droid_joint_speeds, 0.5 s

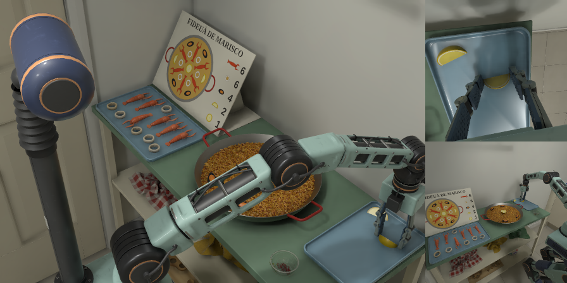R joints 16 59 -1 49 1 72 -26, 677 -184 805, 1 0 -100, 16 -99 0, 56. Torso joints 230. Base. Camera -303 -703 1898, 47 63 -61, 80 -60 0

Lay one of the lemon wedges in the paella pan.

[-0.02, -0.17, 0.03, 0.03, -0.03, 0.14, -0.09, 0.63, 0.000, 0.000, 0.000, 0.000]
